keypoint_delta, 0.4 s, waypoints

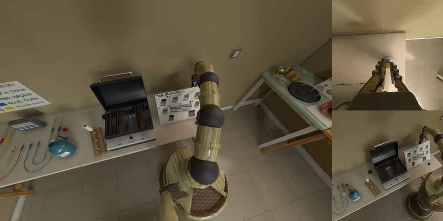R 294 885 825, 0 100 0, 97 0 24, 12. Base. Camera 949, 0 85 53, 100 0 0

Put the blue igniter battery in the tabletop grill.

R488352485510499508486500502 B500500500
